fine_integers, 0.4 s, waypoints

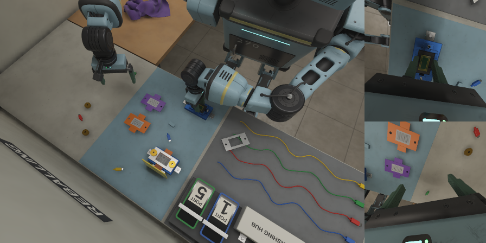R 477 -454 151, 0 0 -100, 48 -88 0, 110. L 381 -136 33, 2 20 -98, 99 -11 0, 34. Base. Camera 793 -17 811, -37 -18 -91, -43 90 -1
47720,-45401,15077,30445,7730,77,11000,38078,-13576,3294,-22286,-20032,-2320,3410,0,0,0

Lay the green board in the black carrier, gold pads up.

49189,-43468,13656,29825,9868,66,9973,38128,-13004,7001,-22220,-20141,-2262,3417,-2,1,0
